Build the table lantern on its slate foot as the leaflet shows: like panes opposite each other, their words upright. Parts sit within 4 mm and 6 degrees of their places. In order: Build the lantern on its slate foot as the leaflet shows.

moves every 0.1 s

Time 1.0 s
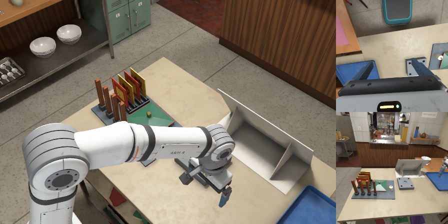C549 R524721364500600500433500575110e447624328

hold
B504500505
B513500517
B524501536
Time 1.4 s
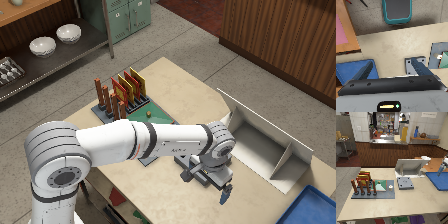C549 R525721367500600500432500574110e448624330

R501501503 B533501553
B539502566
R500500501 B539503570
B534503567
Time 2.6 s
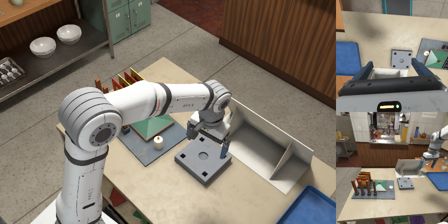C549 R526721401500600500419500559110e459624350

hold
hold
R497504504500497500460 B500500500
R494510510501494499460
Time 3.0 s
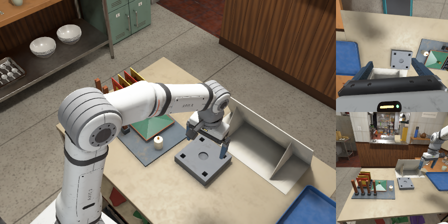C549 R526723402500600500418500557109e458624350

R488519518502488499460
R484526525502484499460
R481530529502481499464
R480531531503480499500
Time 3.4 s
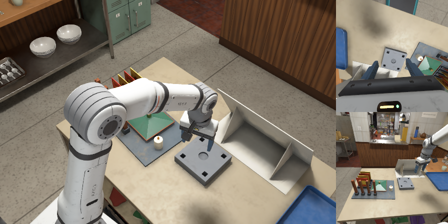C549 R519733412501600503407500537073e460626355

R480531531503480499500
R480531530503480499500
R479531530503480500500
R479530530504480500500
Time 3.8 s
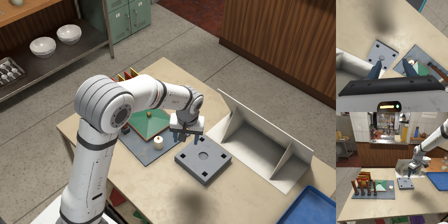C549 R511746425500600507400500510060e463629363

R479530530504480500500
R479530530504480500500
R478530530504480500500
R478529529504480500500
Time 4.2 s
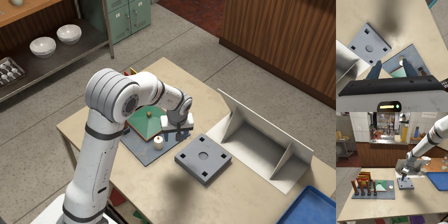C549 R502758437498599512402500481060e466633374

R478529529503480501500
R479529529503480501500
R479530530503480501500
R478530529504481502500
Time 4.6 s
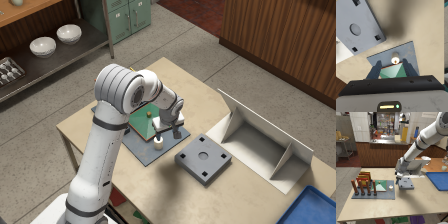C549 R494770449493599514411500455060e468640386

R478529528504481502500
R479527526503482502500
R484521521502486501500
R490514514502491501500
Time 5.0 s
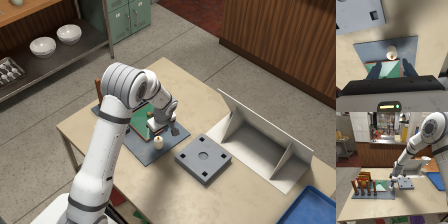C549 R486780458488598515423500436060e469648397

R495506506501495501500
hold
hold
hold
hold
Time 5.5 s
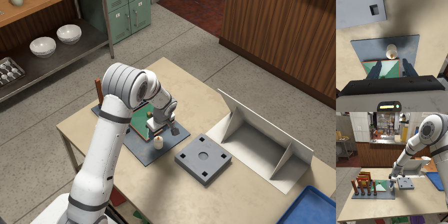C549 R485781459486598515425500434060e469650398

hold
R500505500
R500512500
R500522500
R500528500
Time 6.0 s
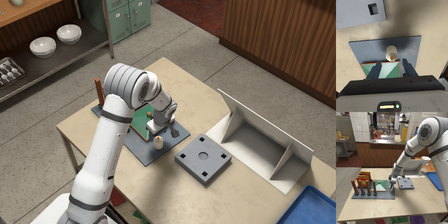C549 R485786459486598515425500434060e470652401

R500528500
R500523500
R500517500501500500500
R500513499
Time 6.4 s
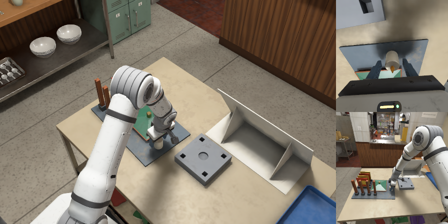C549 R485796459486598515425500434060e472659406

R500507499
hold
R500500500
R500500500500500500460
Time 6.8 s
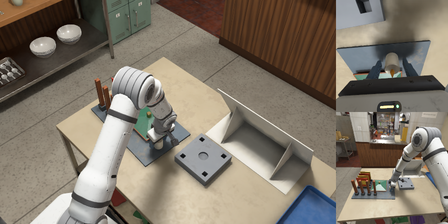C549 R486798459486598516425500434060e473660406

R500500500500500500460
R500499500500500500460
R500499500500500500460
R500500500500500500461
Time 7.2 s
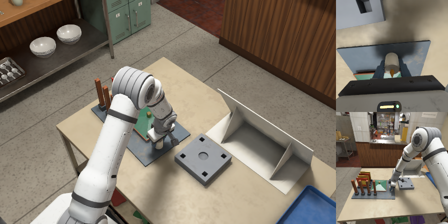C549 R486797459486598516425500434037e473660406

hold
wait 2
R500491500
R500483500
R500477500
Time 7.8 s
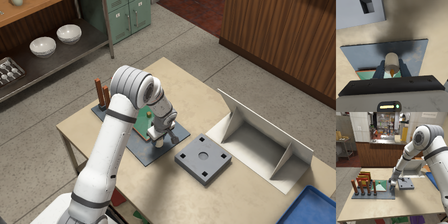C549 R486793459486598516425500434037e472658405

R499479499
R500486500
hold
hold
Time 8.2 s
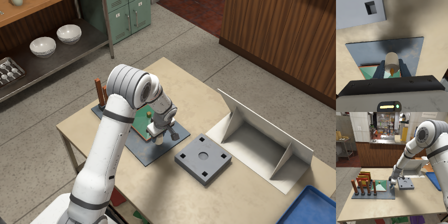C549 R486789459486598516425500434037e471654402

hold
hold
R506497497
R515494494
R529489488500499500500
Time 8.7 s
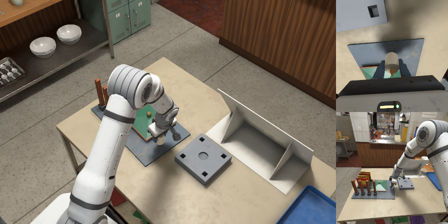C549 R488788458486598516425500434036e472654401

R540486484499498499500
R548485482499497499500
R550487481499497499500
R551493481
